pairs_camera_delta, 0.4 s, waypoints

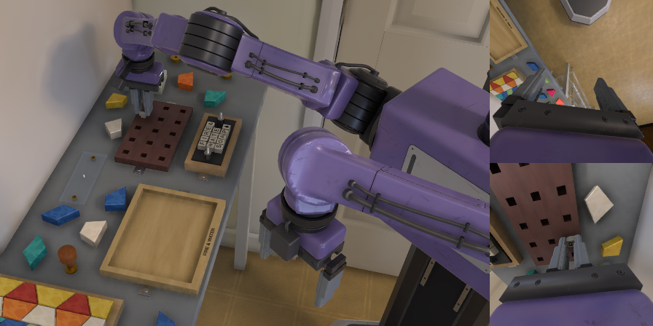R -237 -130 1415, -5 70 71, -98 -18 11, 15. L 70 148 833, -5 70 71, 68 55 -49, 94. Camera 973, 5 -70 -71

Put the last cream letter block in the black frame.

R: position x=+8 y=-20 z=-24 rotation rx=+0.3 ry=-4.6 rz=-4.7 grip=-15 | L: position x=+0 y=+0 z=+0 rotation rx=+0.0 ry=-0.1 rz=+0.0
